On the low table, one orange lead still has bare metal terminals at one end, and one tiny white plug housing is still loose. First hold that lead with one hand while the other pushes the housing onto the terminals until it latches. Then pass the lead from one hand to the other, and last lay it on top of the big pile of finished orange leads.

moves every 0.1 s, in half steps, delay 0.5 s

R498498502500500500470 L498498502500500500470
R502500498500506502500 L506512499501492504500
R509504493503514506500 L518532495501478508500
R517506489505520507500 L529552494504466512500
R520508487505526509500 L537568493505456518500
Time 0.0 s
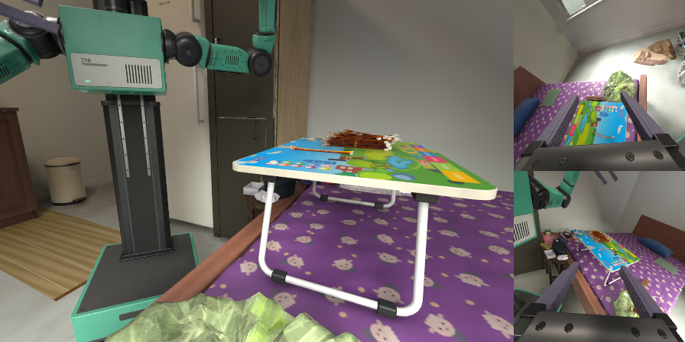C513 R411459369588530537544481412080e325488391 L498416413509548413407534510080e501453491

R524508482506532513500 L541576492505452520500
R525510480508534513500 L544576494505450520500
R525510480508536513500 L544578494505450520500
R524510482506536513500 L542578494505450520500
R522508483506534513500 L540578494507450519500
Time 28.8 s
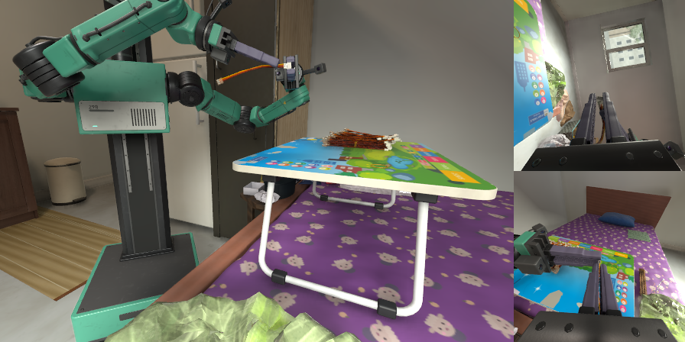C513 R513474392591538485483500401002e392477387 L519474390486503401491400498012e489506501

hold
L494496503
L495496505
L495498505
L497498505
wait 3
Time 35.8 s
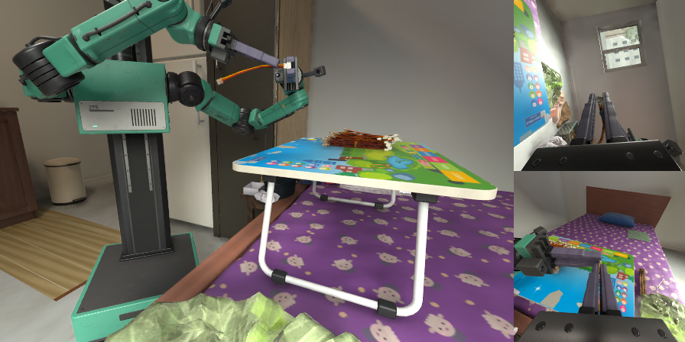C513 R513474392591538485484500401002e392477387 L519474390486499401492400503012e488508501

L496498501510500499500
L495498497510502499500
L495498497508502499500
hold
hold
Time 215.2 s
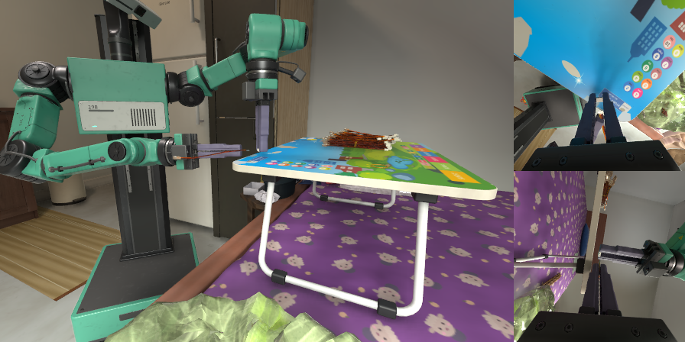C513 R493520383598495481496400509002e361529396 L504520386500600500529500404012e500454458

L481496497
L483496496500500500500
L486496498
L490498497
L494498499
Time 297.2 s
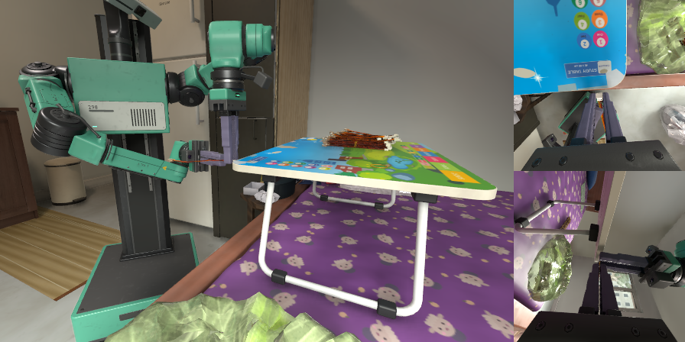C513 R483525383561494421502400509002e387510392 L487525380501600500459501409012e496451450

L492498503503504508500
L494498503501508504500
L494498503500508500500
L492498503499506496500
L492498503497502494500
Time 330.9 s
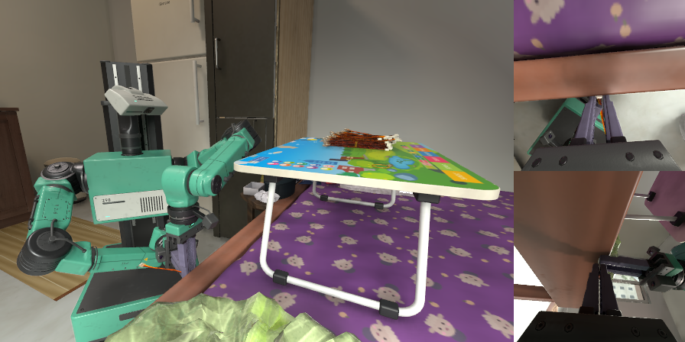C513 R458596381557494418503400510002e372582383 L461596379501600500456501410012e490518441

R517498491
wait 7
R519498491
hold
hold
hold
R519500489
hold
hold
R517498491
R515498492
R513500494
R509500495 L496500503
R507500495
R506498497
R504498497
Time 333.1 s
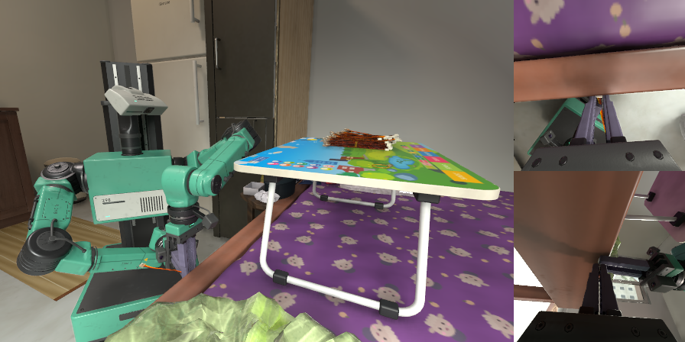C513 R458596381557494418503400510002e372582383 L461596379501600500456501410012e490518441

R502498498 L498498500
hold
hold
hold
L498498502500500500510
L498498502500500500506
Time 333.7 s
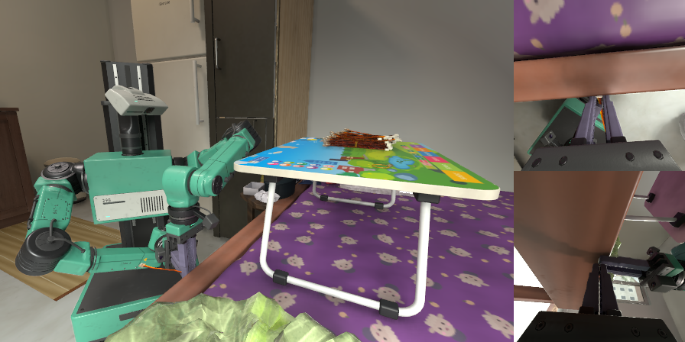C513 R458596381558494419503400509002e371582383 L461596379501600500456501410012e490518442

hold
L498500502
hold
hold
hold
hold
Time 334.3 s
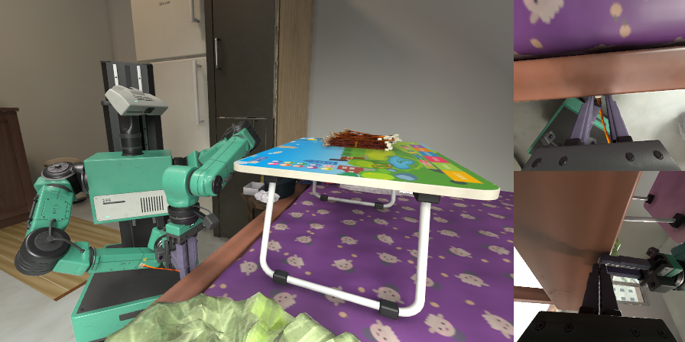C513 R458596381559494419503400510002e371582382 L460596379501600500456500410022e490518442

R498498500 L496498503
R496498501 L494498503
R496498501 L494498503
R496498503 L494498503
hold
R498498500
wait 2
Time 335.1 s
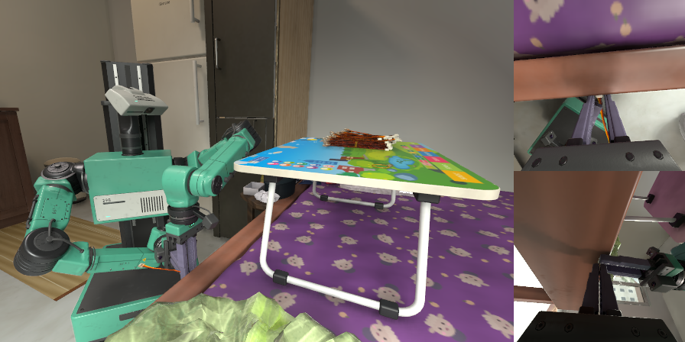C513 R457596381559494419503400510002e371581382 L460596379501600500456501410018e490518442

hold
hold
R502500500 L500500500
hold
R500498500
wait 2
R492498503 L491500505500500500504
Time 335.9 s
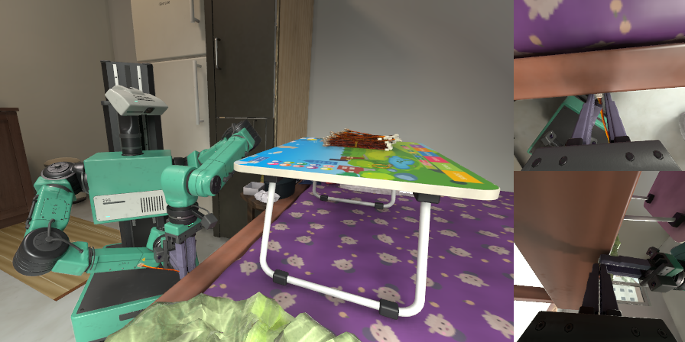C513 R457596381558494419503401510002e371582382 L460596379501600500456501410018e490518442

R485498506 L483500509
R483498509 L481498511
R483498507 L481498511
R483498507 L481500511
R483498507 L483500511e501504496
L489500508
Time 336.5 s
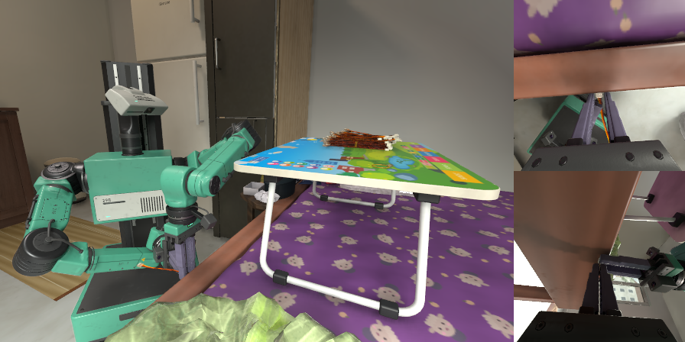C513 R456596382559494419503400509002e370582382 L459596380501600500456501410021e490518441

hold
hold
L509498495
L519500489
L521502489
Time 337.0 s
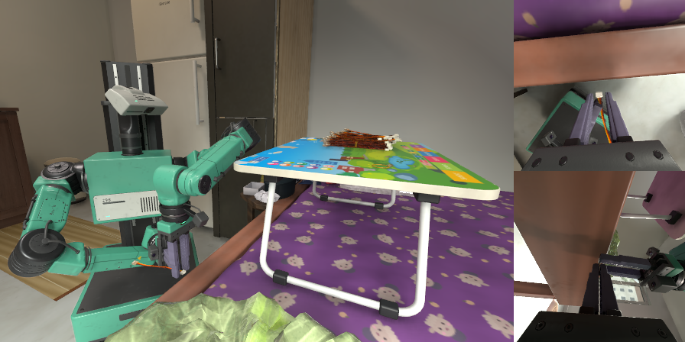C513 R452596384559494419503400510002e368582382 L454596382501600501456501410022e490517441

L519502491
L511500494
L506500497
hold
L500498500
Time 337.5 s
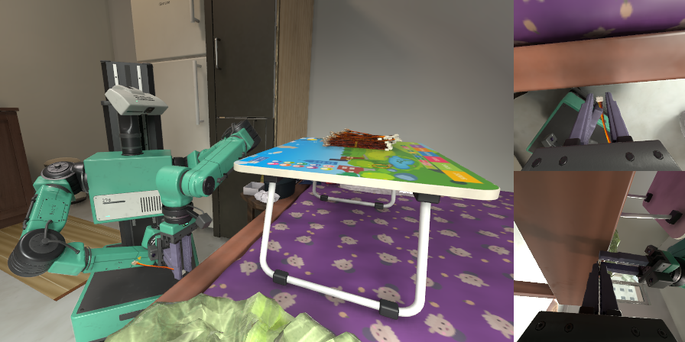C513 R452596384558494419503400510002e368582382 L457597380500600501456501410022e490518441

hold
hold
hold
L498498500500500500478
hold
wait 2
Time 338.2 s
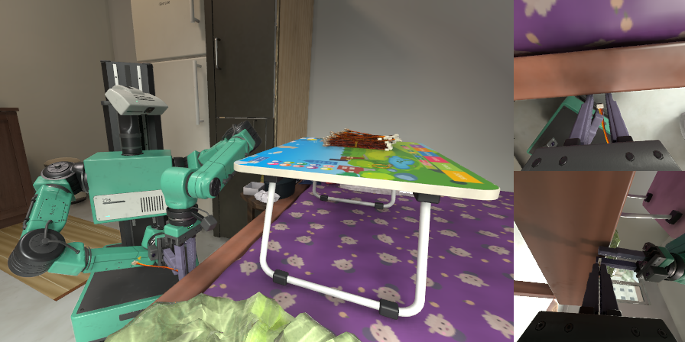C513 R452596384558494419503400510002e368582382 L459597379500600501456501410022e491518441

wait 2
L496498503
L493498505
L491498505
L490500503
hold
R502498500 L492498503
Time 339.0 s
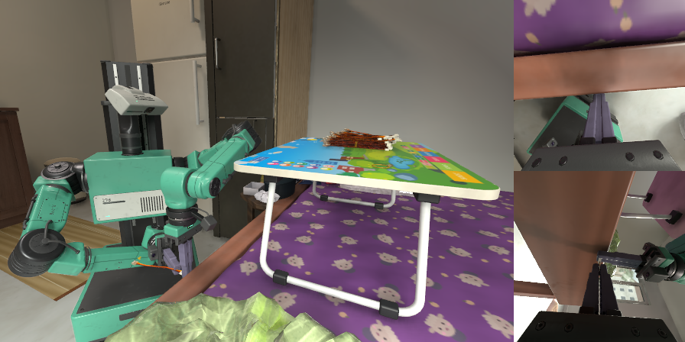C513 R452596384558494419503400510002e368582382 L459597379500600501456501410000e490518441

hold
hold
L493498505
L491498505
L489498506
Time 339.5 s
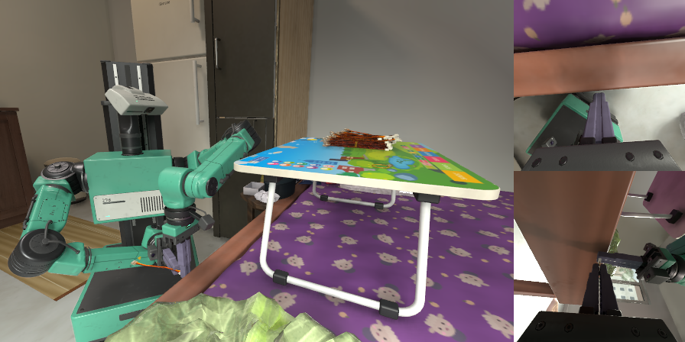C513 R451596384558494419503400510002e368582382 L458597380501600500456501410000e490518441

L489498506
L489498506
hold
hold
L489498506
L487498508
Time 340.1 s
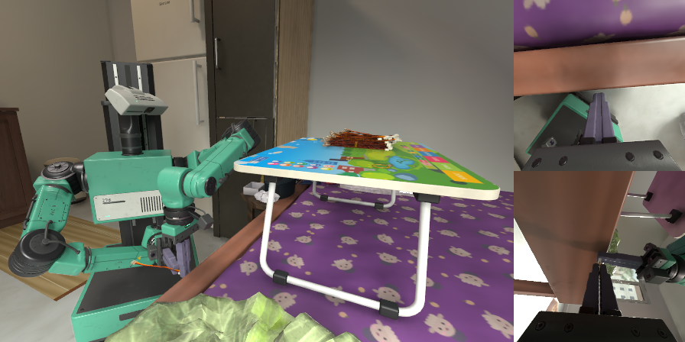C513 R451596384558494419503401510002e368582382 L458597380501600500456501410000e490518441

L485498508
R508498497 L483498509
hold
hold
hold
L483498509
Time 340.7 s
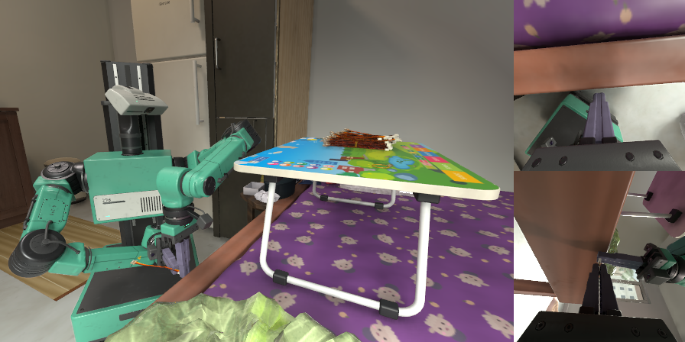C513 R451596384558494418503401510002e368583382 L457597380502600500456501410000e490517441

L481498509
L479498511503502506500
L479498511
hold
hold
hold
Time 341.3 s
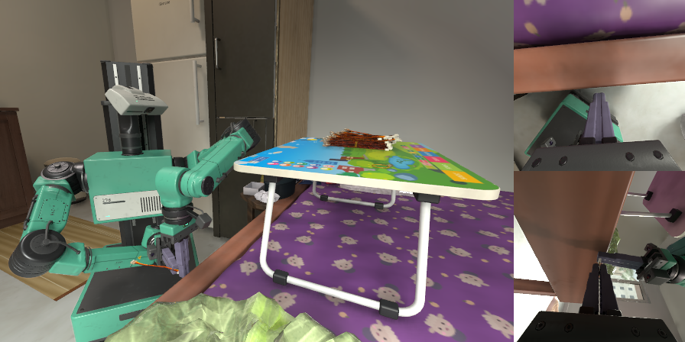C513 R450596385557494418503401510002e368583382 L457597381502600499456501410000e490517441

L489498506
L496498503
L500498500503500504500
L504498497
L506498497
L506496497
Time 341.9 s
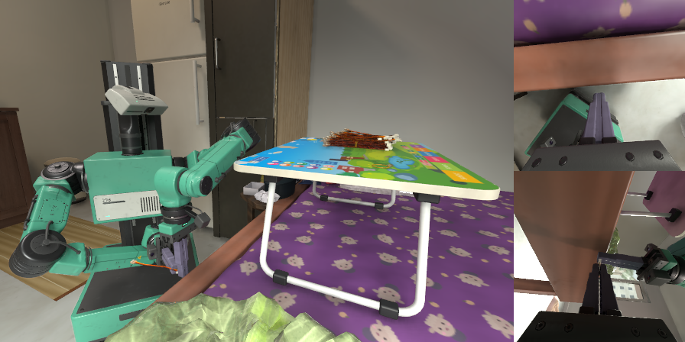C513 R450596385557494418503401510002e368583382 L456597381502600499456501410000e490517441

L506490497
L504484499
L500488500
hold
hold
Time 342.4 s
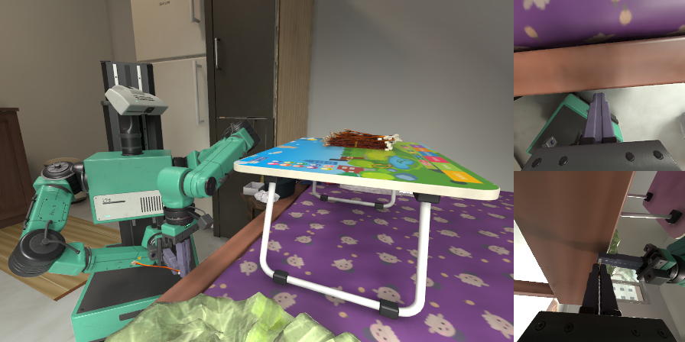C513 R452596384558494419503400510002e368582382 L458597380501600501456501410000e490518441

hold
L494486503500500500530
L491474505
L483470509
L479474509
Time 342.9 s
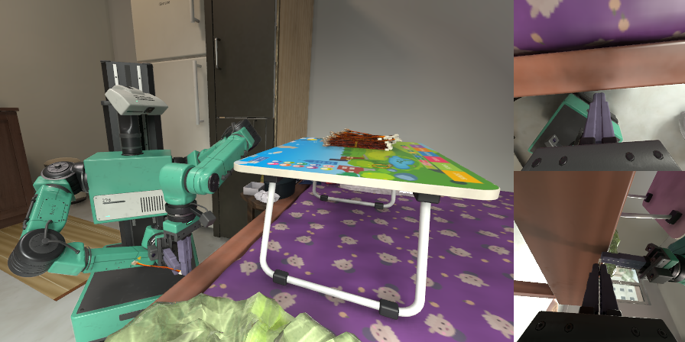C513 R452596384558494419503400510002e368582382 L459595380501600501456501410000e490517442

L479482511e498498500
L483490511
L489496506
L492498503
hold
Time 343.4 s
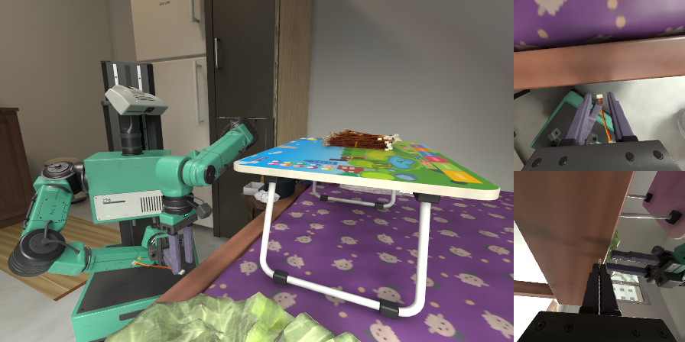C513 R452596384558494419503401510002e368582382 L456589381501600501456501410030e489515443

hold
hold
L500496500
R498492500e502490498 L498492500e500494498
R498484500e502484498 L498486500e500488498
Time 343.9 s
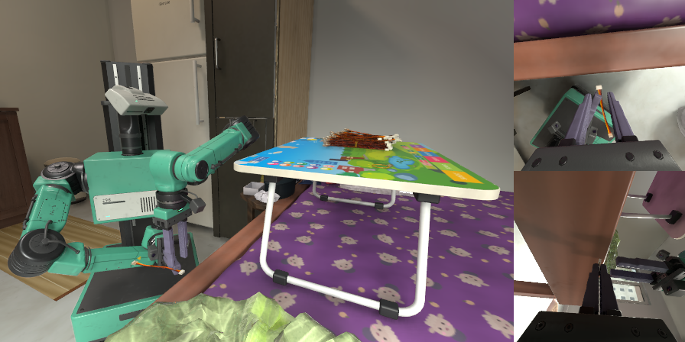C513 R452596384558494419503400510002e368582382 L453588382501600501455501410030e489515443

R500480502e500480500 L498480502e500482498
R500474500e500474500 L500474502e500474500
R498468500e500468500 L500468500e500468498
R498462500e498464500 L498462500e500464498
R500456500e500460500 L498456500e500460500
R500450502e500458498 L500450502e500458500
R498448502e500456498 L500448502e498458502
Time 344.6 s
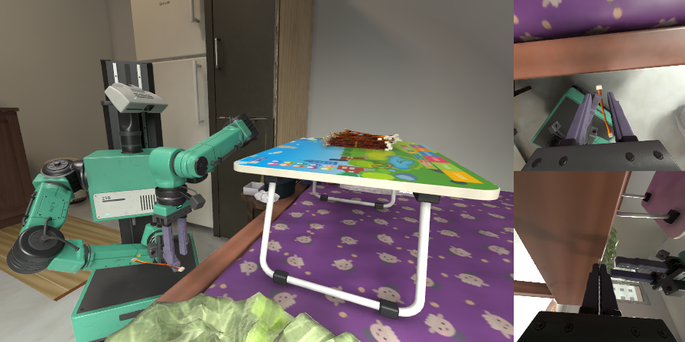C513 R452592384558494419503400510002e368578382 L453585383500600501455501410030e489511443

R498456500e500458498 L498456500e500460500
R498462500e500460500 L498462500e500462498
R500462500e500462500 L500462500e500462498
R500460500e498462500 L498460500e500462498
R498458500e498460500 L498458500e500460498
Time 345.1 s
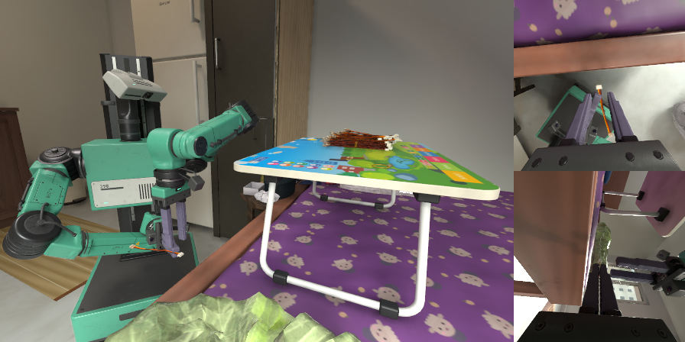C513 R452582384559494419503400509002e368569382 L453574383500600501455501410030e489502443

R498458500e500458500 L498458502e500458500
R498456502e500458500 L500456502e500458500
R498456502e500458500 L500456500e500458500
R500458500e500458500 L498458500e500460498
R500456500e500458500 L498458500e500460498
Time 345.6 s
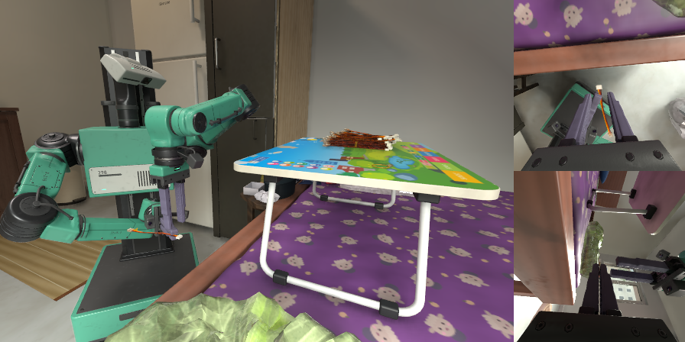C513 R452570384558494419503400510002e368558381 L453563382500600501455501410030e489491443

R498458500e500460500 L498458502e500460498
R498460500e498460500 L498460502e500460500
R498458500e500460500 L498456500e500460500
R498460502e500460500 L500460500e500462498
R498458502e500460500 L498458500e500460498
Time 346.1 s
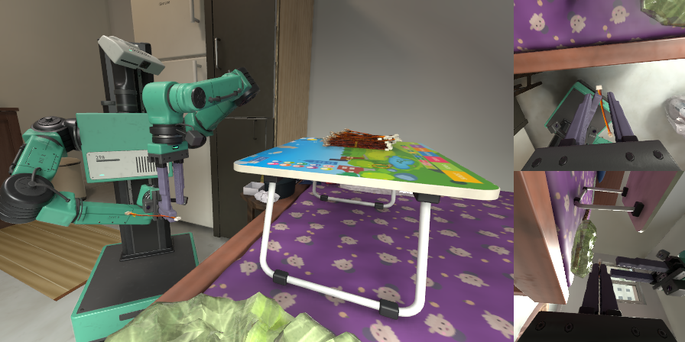C513 R452559384558494419503400510002e368546381 L453551382500600501455501410030e489479443

R500458500e500460500 L498458502e500460498
R500458500e500460500 L498460502e500460498
R498460500e500460500 L500460500e500460498
R498458502e500460500 L498456500e500460498
R498458502e500460500 L498458502e500460498
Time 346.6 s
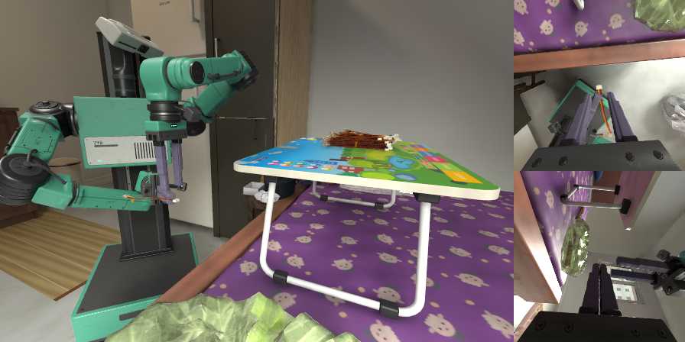C513 R452548384558494419503400510002e368535381 L453540382500600501456501410030e489468443

R498456500e500458500 L498458502e500460500
R498458500e500458498 L498458500e500460498
R498460500e500460500 L498460500e500460498
R498460502e500462500 L498460500e500460498
R498458502e500460500 L498458502e500460498
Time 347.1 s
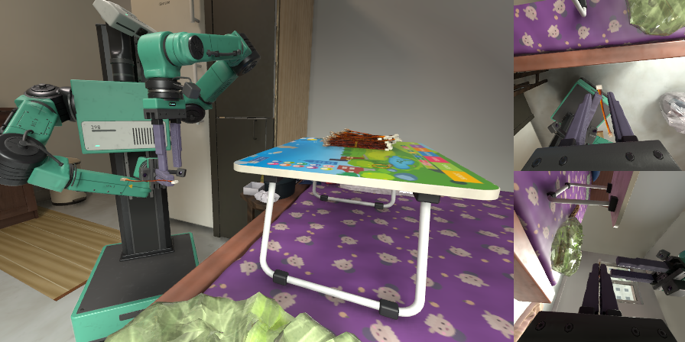C513 R452535384558494419503400510002e368521381 L453527382500600501455501410030e489454443

R498456500e500460500 L498456502e500460500
R500458500e500460500 L498458500e500462498
R500460500e500460500 L500460500e500462498
R498458502e500460500 L500460500e500460498
R498458502e498460500 L498458502e500460500
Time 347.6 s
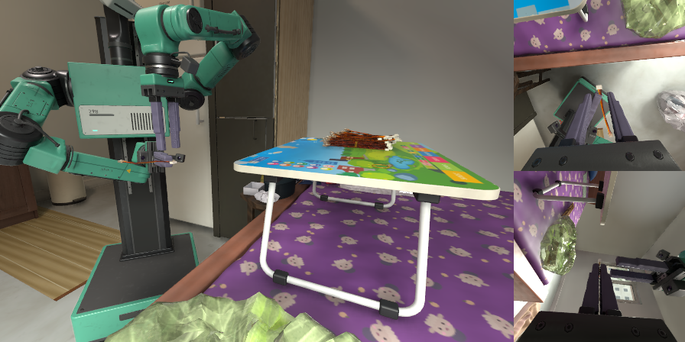C513 R452524384558494419503400510002e368510381 L453516382500600501455501410030e489443443

R498460500e498460500 L498458502e500460498
R498460500e500458500 L498458500e500460498
R498458500e500458500 L498458500e500460498
R498456502e500458500 L498458502e500460498
R498460502e500460500 L498460502e500460498
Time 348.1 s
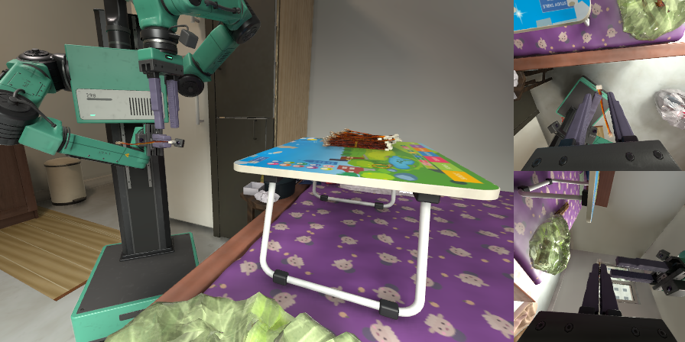C513 R452514384558494419503400510002e368501381 L453506382500600501456501410030e489434443

R498466502e498462502 L498466502e499462496
R498472500e498466502 L498474500e499466496
R498478500e500476500 L498480500e499476496
R498486502e500486500 L498484502e500488498
R498492502 L498490502
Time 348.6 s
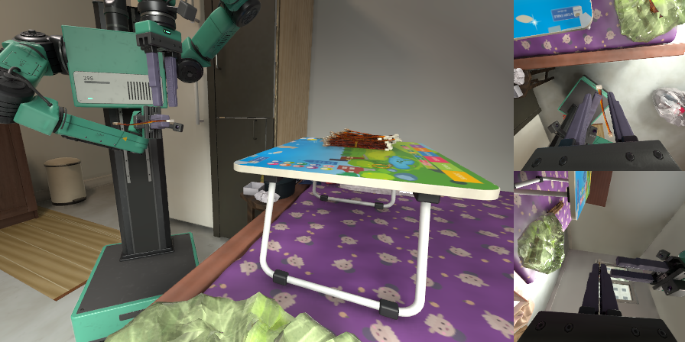C513 R452503384558494419503400510002e368490381 L453495382500600501455501410030e489423443

hold
R498496500
hold
hold
R502498502 L500496502500500498486
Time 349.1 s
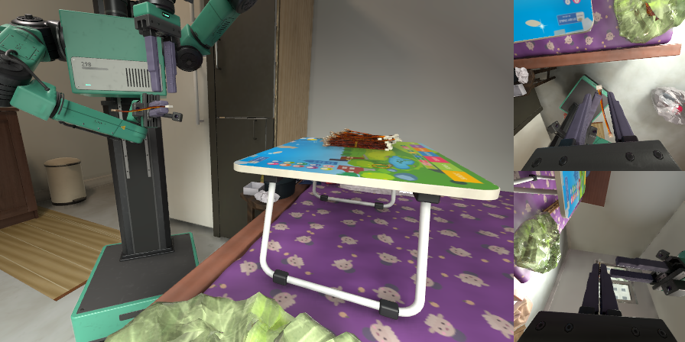C513 R452496384558494419503400510002e369482382 L453488382500600501455501410030e489415443

R523498505500496500500 L511498506497494490500e505500505
R547498505500492500500 L526498512491488483500e508502513
R561498505500490500500 L537498515491486479500e507496517
R568496508500488500500 L540498514491484477500e500492516
R568496508500488500500 L540498514493484477500e500494512
R568498508500488500500 L538496513493484477500e503500506
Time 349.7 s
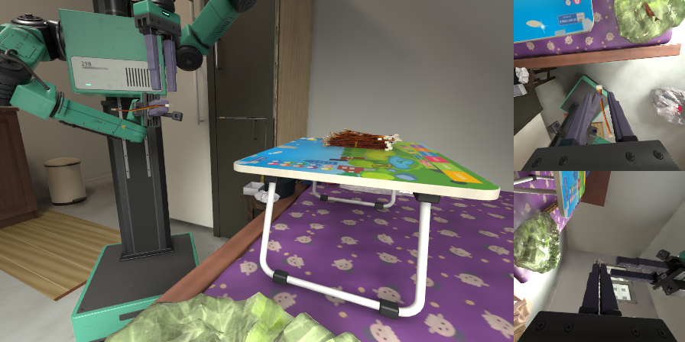C513 R453496384559494419503400510002e370482382 L454488383502600500456501410016e489415444

R568498506500488500500 L538496511492484475500e500498502
R566498507500488500500 L538498511494484475500e500500498
R564498507502488500500 L534496511495484477500e499502494
R558498508502490500500 L529496508495486479500e497500492
R548498507500492502500 L523496507495488479500e494500487
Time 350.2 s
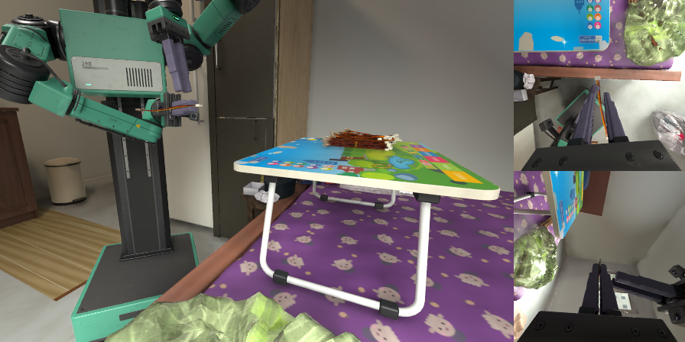C513 R471496385566493425501401510002e379480386 L464488386522597494470501405016e491414448

R535498505500494502500 L515500506497490482500e495506482
R519498503500496500500 L505512503499494490500e497508482
L500524502499498496500e500508486
L498528502e500510486
L496528501
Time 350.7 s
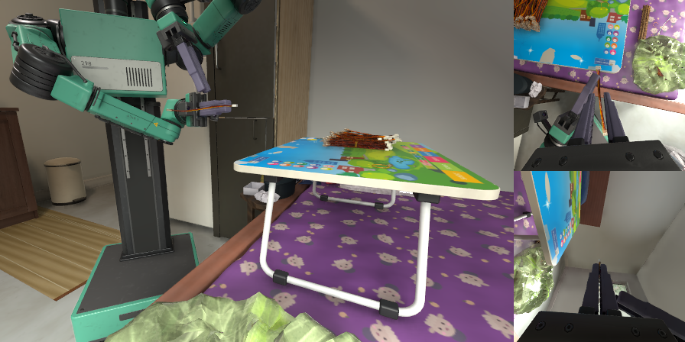C513 R488496387572493431500400510002e387478391 L474488388544590493484500401016e490414447

L496522501
L498516500
L498512502
R498498500 L498508502
hold
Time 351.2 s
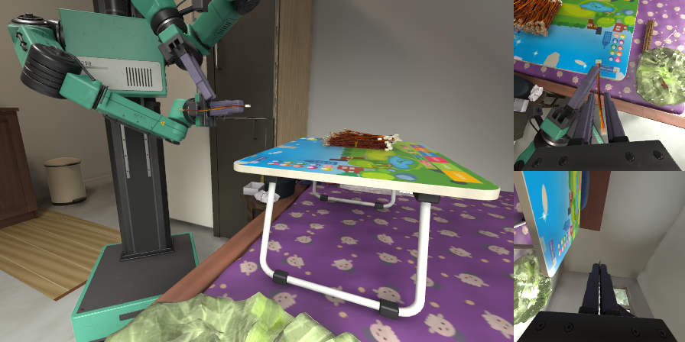C513 R492496387574494433500400510002e389478392 L476493389550586494488500401016e490416444

hold
hold
hold
hold
R496498503 L496498501
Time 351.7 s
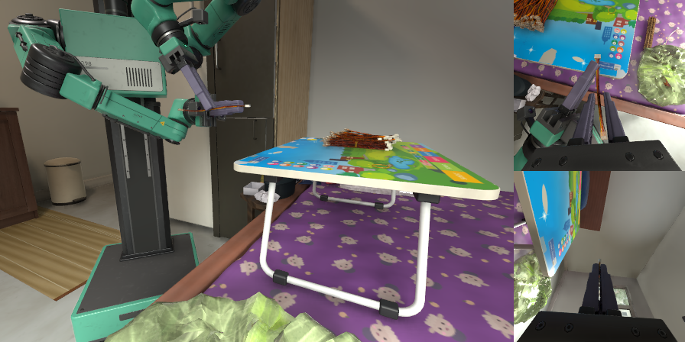C513 R492496387574494433500400510002e389478392 L476498389550587494488500401016e490417442

hold
hold
L498498502
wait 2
L498500502
L499500504
L497500505
hold
L498498500
hold
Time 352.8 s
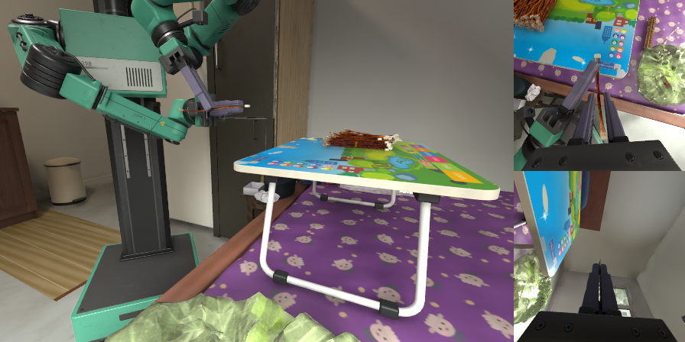C513 R492496388574494433500400510002e389478392 L476498389550587494488500401016e490417442

hold
hold
L498498502500500500484
hold
hold
hold
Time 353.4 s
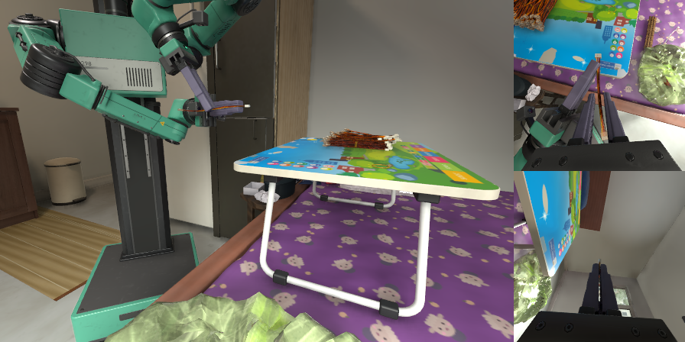C513 R492496388574494433500400510002e389478392 L476498389550587494488500401016e490417442

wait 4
R498498500500500500520
hold
hold
L496498501
hold
hold
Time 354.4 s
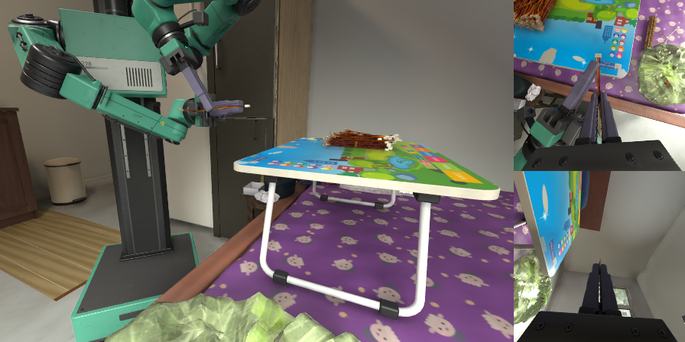C513 R492496388574494433500400510002e389478392 L476498390550587494488500401005e490417442

hold
hold
R483500521
R465502539 L500498502
R452506545
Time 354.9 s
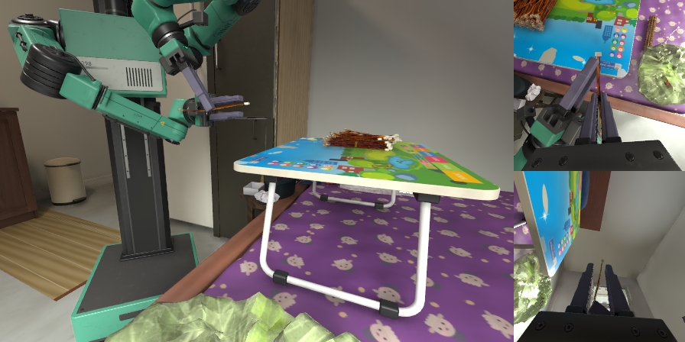C513 R492496387574494433501400510022e389478392 L476498389550587494488500401005e490417442

R444508543 L500494500
R444508532 L514474498
R449510524 L532452497
R458508518 L556446508500502500500
R468504515 L576450519e535518572
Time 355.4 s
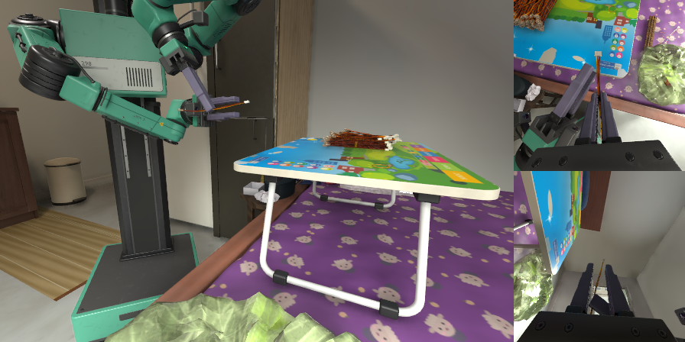C513 R487496393574494433501400510022e387480392 L476498390550587494488500401005e490417442

R481502509 L588468536500504500500
L591486545502504500500
L592496549502504500500
L590500552502506500500
L591500553
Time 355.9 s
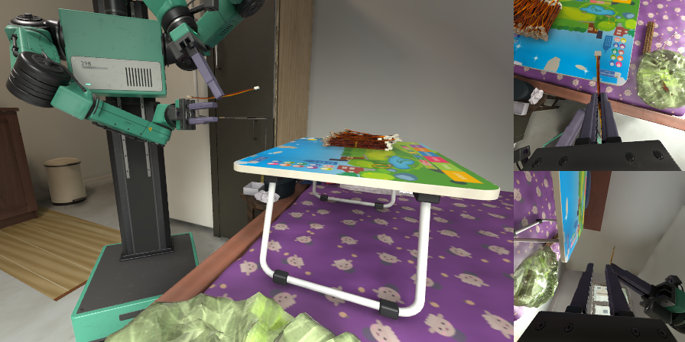C513 R475499400574494433501400510022e383483390 L483490390549587493487500401005e493417450

L591500553502504498500
L590500551502506500500e497624547
L590502552502504500500e487606532
L593502555502504500500e481578525
L593500555502504500500
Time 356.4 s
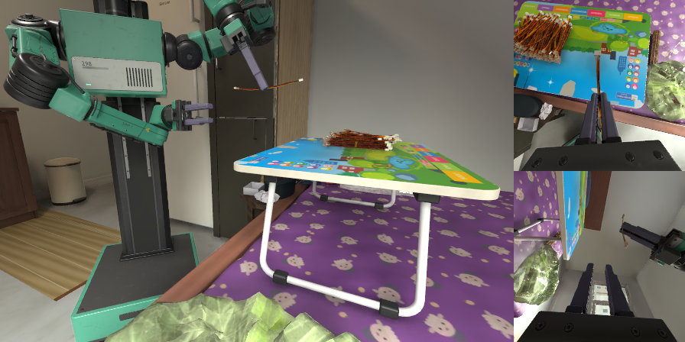C513 R473500401574494433501400510022e382483390 L511486403546588491482499402005e504439479

L593500555502504500500
R498498500 L593498555502504498500
L593498553502504498500
L593498553502504500500
L593500553502504500500
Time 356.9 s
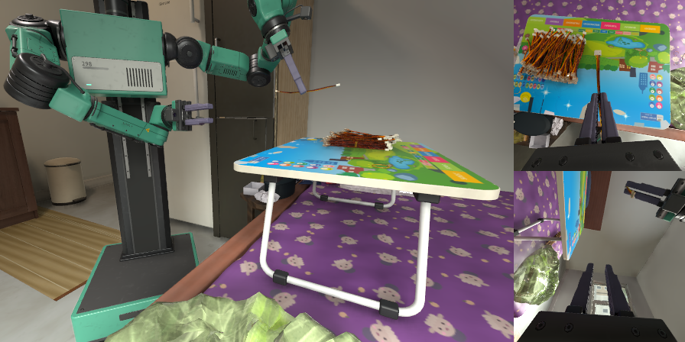C513 R473500401574494433501400510022e381483390 L536487416543589488476499403004e500465488

L590506551502504498500
L584526546502504498500
L574546538
L559558528
L541560518
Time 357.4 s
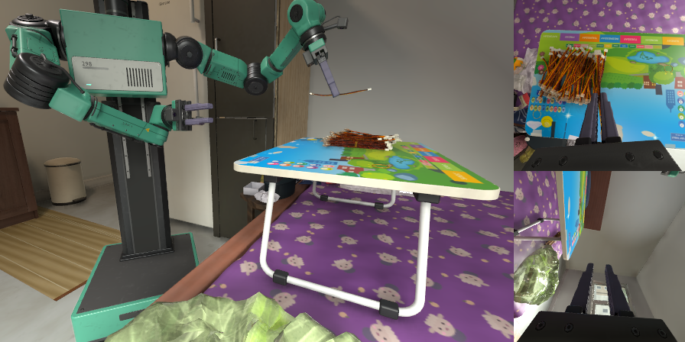C513 R473499401574494433501400510022e381483390 L559488429541590487472499404004e499468489

L528554514500500498500
L522542511
L511520506
L503504504
hold
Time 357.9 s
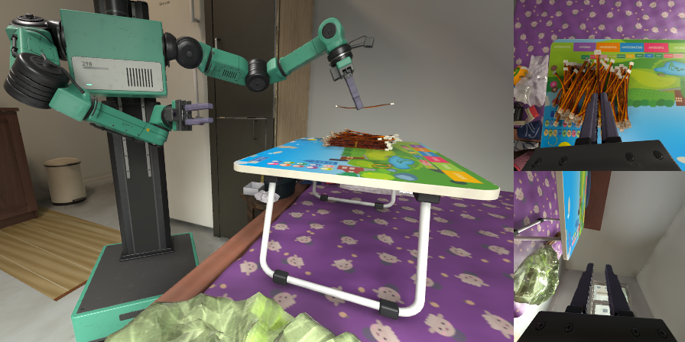C513 R473499401574494433501400510022e381483390 L582500441540591487469500405004e500466488

hold
L495506497503500508500
L495514497504500514500
L498516498504500514500
L499512504504500514500
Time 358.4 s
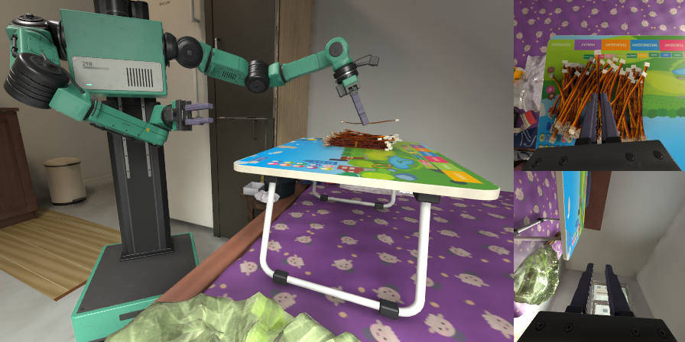C513 R473499401574494433501400510022e381483390 L586508442540590487469500405004e501466487

L501506508503498510500
L499504506503498508500
L494502501
hold
L496498501
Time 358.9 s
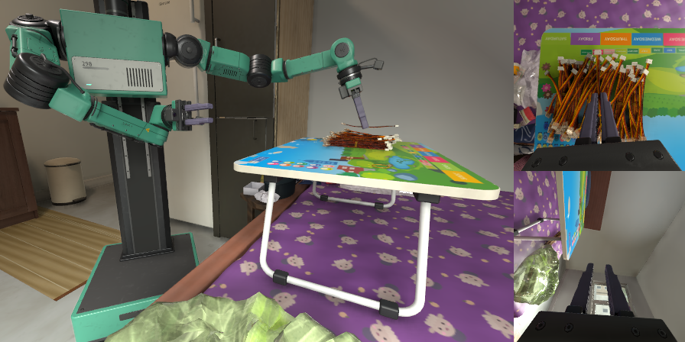C513 R473499401574494433501400510022e381483390 L586511441533594489469500405004e503461483

hold
hold
hold
L496502503
L496506503
